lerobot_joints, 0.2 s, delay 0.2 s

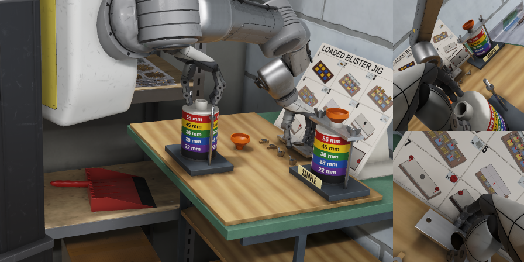R joints 84 11 -118 32 -96 45 -102, 808 -52 31, 0 0 -100, 93 -38 0, 40, tips 14 22 134, 25 79 135, 7 79 135, -11 79 131. L joints 41 44 -55 136 31 -79 48, 521 63 182, 5 -3 -100, -79 60 -6, 46, tips 13 -20 134, 25 -82 136, 7 -81 135, -11 -81 131. Torso joints 821. Base. Camera -668 -1013 685, 69 63 -34, 69 -72 6
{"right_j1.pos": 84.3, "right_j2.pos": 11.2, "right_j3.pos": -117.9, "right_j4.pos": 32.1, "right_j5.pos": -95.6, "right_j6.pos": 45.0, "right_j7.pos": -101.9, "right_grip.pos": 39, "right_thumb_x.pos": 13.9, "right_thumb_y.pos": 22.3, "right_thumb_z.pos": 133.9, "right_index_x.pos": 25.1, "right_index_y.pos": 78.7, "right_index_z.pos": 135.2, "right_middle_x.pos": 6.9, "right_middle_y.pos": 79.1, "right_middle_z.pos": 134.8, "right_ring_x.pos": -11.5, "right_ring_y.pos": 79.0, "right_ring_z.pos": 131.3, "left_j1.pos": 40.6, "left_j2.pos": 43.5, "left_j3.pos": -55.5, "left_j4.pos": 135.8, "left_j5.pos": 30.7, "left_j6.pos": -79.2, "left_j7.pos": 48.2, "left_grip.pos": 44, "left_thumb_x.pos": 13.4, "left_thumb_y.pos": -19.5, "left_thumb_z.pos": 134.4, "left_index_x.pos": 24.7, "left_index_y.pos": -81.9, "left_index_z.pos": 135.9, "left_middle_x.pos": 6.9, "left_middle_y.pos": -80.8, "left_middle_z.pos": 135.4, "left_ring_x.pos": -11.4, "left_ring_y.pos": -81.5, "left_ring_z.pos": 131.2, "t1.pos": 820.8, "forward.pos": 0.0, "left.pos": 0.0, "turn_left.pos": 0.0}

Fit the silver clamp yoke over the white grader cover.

{"right_j1.pos": 84.3, "right_j2.pos": 11.2, "right_j3.pos": -117.8, "right_j4.pos": 32.1, "right_j5.pos": -95.6, "right_j6.pos": 44.9, "right_j7.pos": -101.9, "right_grip.pos": 25, "right_thumb_x.pos": 16.5, "right_thumb_y.pos": 51.4, "right_thumb_z.pos": 125.2, "right_index_x.pos": 23.8, "right_index_y.pos": 62.8, "right_index_z.pos": 131.3, "right_middle_x.pos": 6.6, "right_middle_y.pos": 71.9, "right_middle_z.pos": 132.5, "right_ring_x.pos": -11.4, "right_ring_y.pos": 75.4, "right_ring_z.pos": 130.4, "left_j1.pos": 44.0, "left_j2.pos": 45.4, "left_j3.pos": -52.5, "left_j4.pos": 137.0, "left_j5.pos": 37.3, "left_j6.pos": -79.7, "left_j7.pos": 46.9, "left_grip.pos": 44, "left_thumb_x.pos": 13.7, "left_thumb_y.pos": -20.0, "left_thumb_z.pos": 134.4, "left_index_x.pos": 24.7, "left_index_y.pos": -80.9, "left_index_z.pos": 135.9, "left_middle_x.pos": 6.8, "left_middle_y.pos": -80.7, "left_middle_z.pos": 135.4, "left_ring_x.pos": -11.4, "left_ring_y.pos": -82.2, "left_ring_z.pos": 131.2, "t1.pos": 820.9, "forward.pos": -0.1, "left.pos": -0.1, "turn_left.pos": 0.0}
